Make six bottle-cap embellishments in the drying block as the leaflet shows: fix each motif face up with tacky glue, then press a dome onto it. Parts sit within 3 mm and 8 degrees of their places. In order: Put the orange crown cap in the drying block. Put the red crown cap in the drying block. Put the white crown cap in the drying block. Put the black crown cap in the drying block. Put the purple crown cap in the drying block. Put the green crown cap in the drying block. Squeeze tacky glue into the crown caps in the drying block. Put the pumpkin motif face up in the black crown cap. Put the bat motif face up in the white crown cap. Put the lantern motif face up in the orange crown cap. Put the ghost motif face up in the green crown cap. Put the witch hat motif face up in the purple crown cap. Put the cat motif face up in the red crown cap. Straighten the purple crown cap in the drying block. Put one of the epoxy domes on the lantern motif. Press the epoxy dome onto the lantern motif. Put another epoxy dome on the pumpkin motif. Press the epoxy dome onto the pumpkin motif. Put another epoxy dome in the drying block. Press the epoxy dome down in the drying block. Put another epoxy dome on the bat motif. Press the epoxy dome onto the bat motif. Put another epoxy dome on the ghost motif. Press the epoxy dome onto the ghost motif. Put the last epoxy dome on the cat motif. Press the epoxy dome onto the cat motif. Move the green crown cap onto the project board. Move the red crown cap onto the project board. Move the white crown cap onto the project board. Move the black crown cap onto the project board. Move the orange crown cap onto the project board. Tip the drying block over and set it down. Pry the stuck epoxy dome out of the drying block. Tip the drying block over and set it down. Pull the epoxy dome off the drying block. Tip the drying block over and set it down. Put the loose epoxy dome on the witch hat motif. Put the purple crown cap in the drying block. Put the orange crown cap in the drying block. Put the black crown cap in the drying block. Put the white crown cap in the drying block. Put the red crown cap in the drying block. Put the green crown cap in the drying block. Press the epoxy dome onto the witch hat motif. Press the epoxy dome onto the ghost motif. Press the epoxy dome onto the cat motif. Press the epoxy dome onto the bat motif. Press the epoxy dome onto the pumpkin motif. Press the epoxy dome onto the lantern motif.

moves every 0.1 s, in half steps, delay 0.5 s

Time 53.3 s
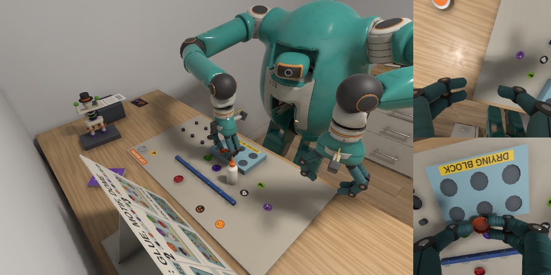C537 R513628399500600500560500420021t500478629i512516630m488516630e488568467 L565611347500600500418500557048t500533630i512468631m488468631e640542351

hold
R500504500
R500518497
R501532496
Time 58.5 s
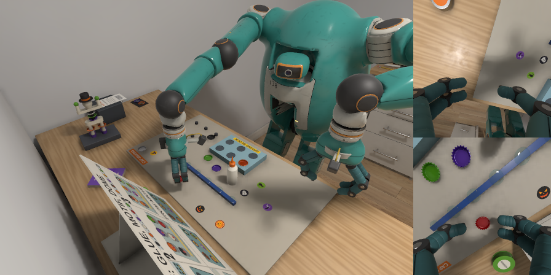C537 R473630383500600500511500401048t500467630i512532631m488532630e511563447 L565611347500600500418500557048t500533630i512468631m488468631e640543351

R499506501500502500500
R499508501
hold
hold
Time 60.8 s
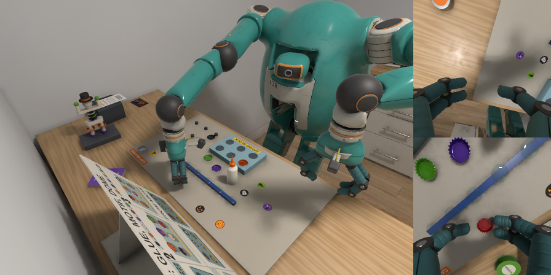C537 R473634384500600500509500400028t500476629i512522631m488522630e511565448 L565611347500600500418500557048t500533630i512468631m488468631e640543350

Rt500502499i500499499m500499499
Rt500503500i500499500m500499500
Ri500499500
Rt500503499i500497500m500498500
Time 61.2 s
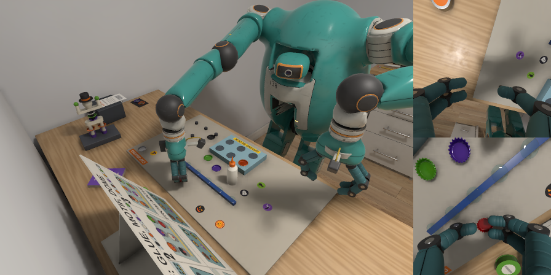C537 R473633384500600500509500400018t500481630i512517631m488517630e511565448 L565611347500600500418500557048t500533630i512468631m488468631e640543350

Rt500501500i500500501m500500501
Rt500498500i500502500m500502500
Rt500492502i500509501m500509501
Rt500486501i500516500m500515500
Rt500485501i500516500m500516500
Rt500489501
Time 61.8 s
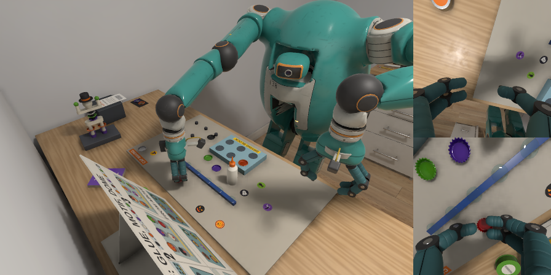C537 R473633384500600500509500400012t500484629i512513630m488514630e511565448 L565611347500600500418500557048t500533630i512468631m488468631e640543350

hold
R500496500e489498506
R500490500e468496519
R499488501t500501499e478494512
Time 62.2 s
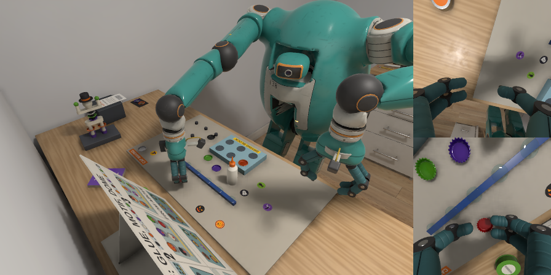C537 R473633384500600500509500400032t500474630i512524631m488524631e511565448 L565611347500600500418500557048t500533630i512468631m488468631e640543350

R497494500e519496488
R499496499e537498478
Re522500488
hold
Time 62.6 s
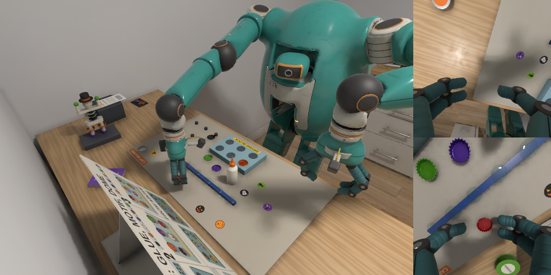C537 R473632384500600500509500400049t500466631i512532631m488532630e508565449 L566611347500600500418500557048t500533630i512468631m488468631e640543351

hold
hold
hold
R499506501
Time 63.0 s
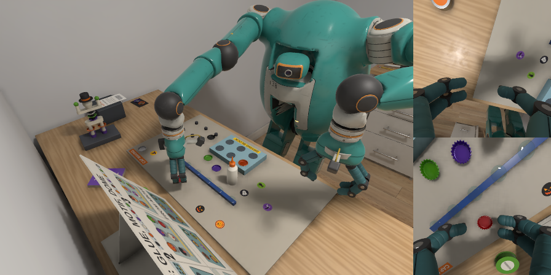C537 R472631384500600500509500400048t500467630i512532631m488532630e512564447 L566611347500600500418500557048t500533630i512468631m488468631e640543350

R499506501500502500500
hold
hold
hold
R500504500
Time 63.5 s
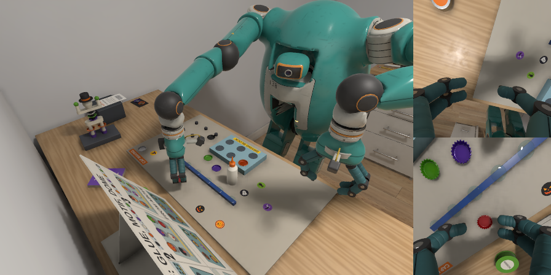C537 R472631384500600500509500400047t500467630i512532631m488532630e511565447 L566611347500600500418500557048t500533630i512468631m488468631e640543350

hold
hold
R499500501
hold
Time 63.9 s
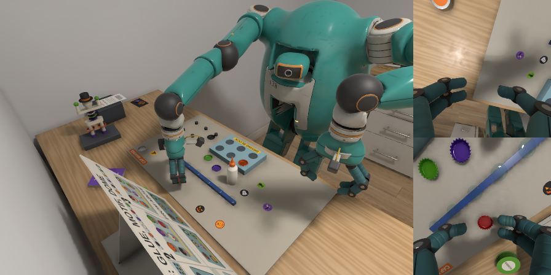C537 R472632384500600500508500400047t500467630i512532631m488532630e511565447 L566611347500600500418500557048t500533630i512468631m488468631e640543350

hold
R500504500
hold
hold
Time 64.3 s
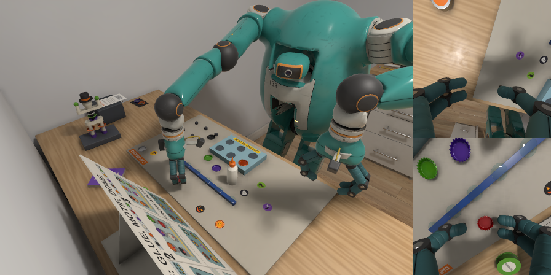C537 R472633384500600500508500400047t500467630i512532631m488532630e511565447 L565611347500600500418500557048t500533630i512468631m488468631e640543350

R500500500500500503500
Re504500498
R501500499500500500500
Re494500503
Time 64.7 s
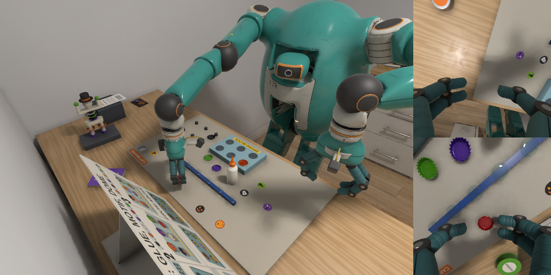C537 R472633384500600500508500400047t500467630i512532631m488532630e511565448 L565611347500600500418500557048t500533630i512468631m488468631e640543350

hold
hold
hold
hold
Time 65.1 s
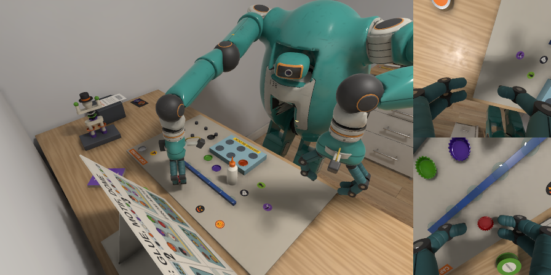C537 R472633384499600500508500400047t500467630i512532631m488532630e511565448 L566611347500600500418500557048t500533630i512468631m488468631e640542351

R499506501
R499506501
hold
hold
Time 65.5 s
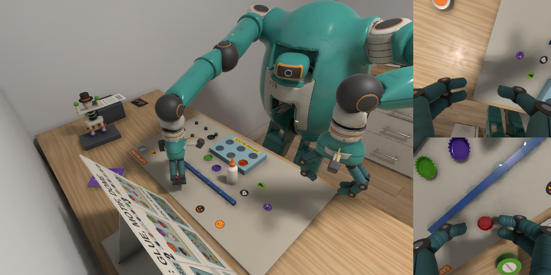C537 R472633384499600500508500400047t500467630i512532631m488532630e511565447 L566611347500600500418500557048t500533630i512468631m488468631e640543350

R499504501t500503500i500496500m500496500
Rt500511500i500488500m500488500
Ri500488500m500488500
Rt500512499i500488500m500488500
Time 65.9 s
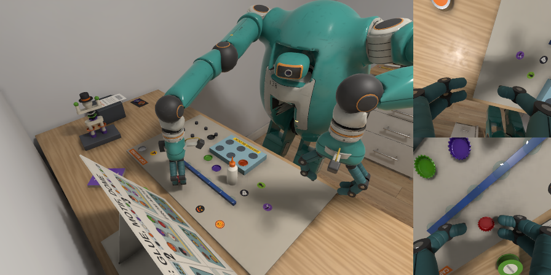C537 R472634384499600500508500400047t500467630i512532631m488532630e511566448 L565611347500600500418500557048t500533630i512468631m488468631e640543350

Rt500509499i500495500m500493500
Ri500495500m500495500
Rt500496500i500499500m500499500
Rt500496499i500496499m500497499
Rt500501500i500497500m500497500
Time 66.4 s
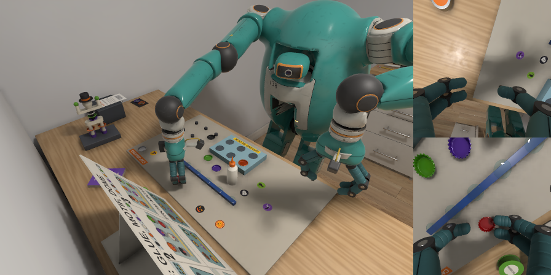C537 R471634384499600500508500400028t500477630i512522631m488522631e511566448 L565611347500600500418500557048t500533630i512468631m488468631e640543350

Rt500505500
Rt500502500i500499500m500499500
Rt500502499i500497499m500498499
Rt500500499i500499500m500499500
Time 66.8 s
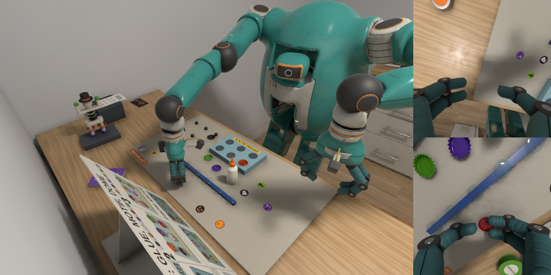C537 R471634384499600500508500400019t500481629i512517631m488517631e511566448 L565611347500600500418500557048t500533630i512468631m488468631e640543350

Rt500502499i500498499m500498499
Rt500500501i500501501m500501501e515500492
Rt500501501i500501500
Re517500488
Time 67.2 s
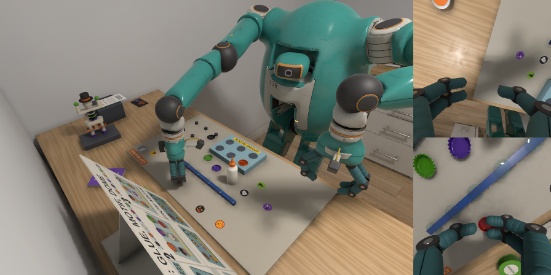C537 R471634384499600500508500400012t500483629i512513630m488513630e511566448 L565611347500600500418500557048t500533630i512468631m488468631e640543350

R500500497i500501500e511500491
hold
hold
R499498501
hold
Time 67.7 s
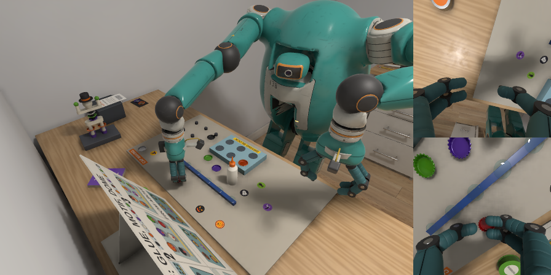C537 R471634384499600500508500400012t500484629i512513630m488514631e513566446 L565611347500600500418500557048t500533630i512468631m488468631e640543350

hold
hold
hold
R500498497
